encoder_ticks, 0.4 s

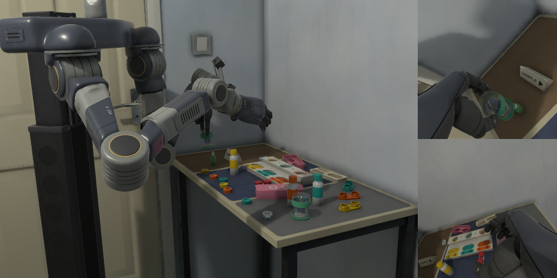R joints 36 61 -79 108 -114 44 -113, 436 91 264, -26 80 -54, 95 31 0, 60, tips 15 10 124, 21 84 126, 4 84 125, -12 85 122, -27 87 110. L joints -12 10 52 132 132 115 -137, 210 440 141, 1 0 -100, 39 -92 0, 42, tips 16 -25 123, 23 -83 128, 6 -81 126, -10 -43 56, -22 -42 50. Torso joints 572. Base. Camera 662 -1127 495, -26 94 -23, 96 26 -4
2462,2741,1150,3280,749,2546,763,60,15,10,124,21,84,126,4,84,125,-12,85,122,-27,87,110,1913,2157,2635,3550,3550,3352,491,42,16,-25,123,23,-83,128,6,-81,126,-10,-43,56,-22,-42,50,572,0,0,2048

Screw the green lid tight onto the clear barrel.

2474,2708,1127,3281,760,2517,730,60,15,9,124,21,84,126,4,84,125,-12,85,122,-27,87,109,1645,2261,2816,3526,3372,3358,547,26,18,-60,109,22,-74,128,6,-51,116,-10,-43,56,-22,-42,50,572,0,0,2048
